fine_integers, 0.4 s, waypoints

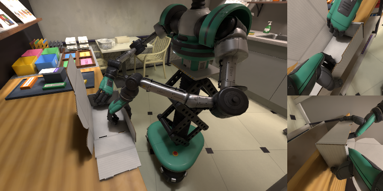R 577 27 849, 66 -5 -75, -1 100 -8, 4, tips 17 39 123, 22 58 124, 5 58 124, -12 57 122, -28 58 110. L 487 187 841, -16 8 -98, -91 38 17, 45, tips 16 -14 124, 21 -73 124, 4 -75 124, -13 -72 122, -28 -74 110. Base. Camera 543 657 1291, -27 -78 -57, -94 33 0
57674,2713,84935,-518,24163,-863,355,1683,3945,12287,2186,5836,12410,454,5764,12423,-1233,5729,12193,-2775,5773,10957,48652,18653,84121,16857,-25344,-2293,4532,1638,-1383,12405,2075,-7282,12424,411,-7549,12411,-1278,-7248,12164,-2777,-7430,10956,0,0,0

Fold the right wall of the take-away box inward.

58041,2620,84785,-863,24047,-1356,0,2094,7026,10639,1993,4637,11925,478,4609,11921,-1174,5225,11995,-2783,5765,10958,48419,18832,83128,16680,-25151,-2692,4783,1544,-1513,12406,2056,-7850,12468,402,-7625,12490,-1281,-7241,12168,-2770,-7413,10955,0,4,2
